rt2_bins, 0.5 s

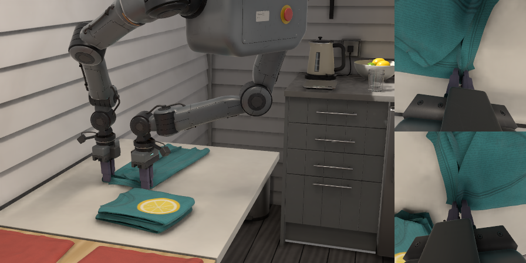R 370 49 16, 1 -4 -100, 32 -95 4, 10. L 517 98 17, 1 -5 -100, -33 94 -5, 11. Base. Camera -931 1084 647, 69 -67 -26, -70 -71 -1

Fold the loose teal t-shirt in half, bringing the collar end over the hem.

0 128 126 127 128 127 128 241 128 125 128 128 128 128 241 128 128 128
